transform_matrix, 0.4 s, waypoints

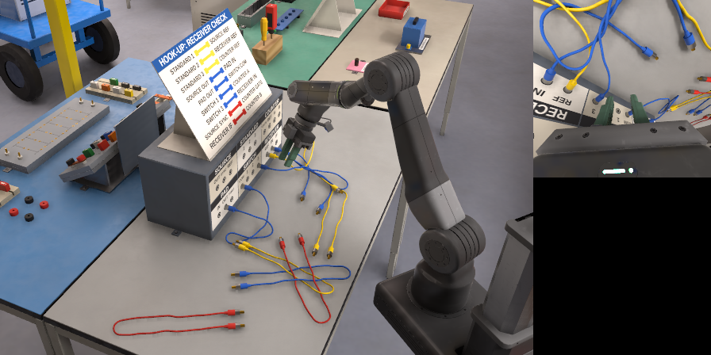R 629 160 113, 2 45 -89, -100 4 0, 30. Camera -656 863 1136, 72 -36 -60, -44 -90 0
matrix: -0.035 -0.999 0.021 0.629 -0.894 0.041 0.446 0.160 -0.446 -0.003 -0.895 0.113; gripper: 0.030

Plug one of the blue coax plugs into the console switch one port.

matrix: 0.437 -0.871 -0.226 0.596 -0.773 -0.492 0.401 0.136 -0.460 -0.001 -0.888 0.116
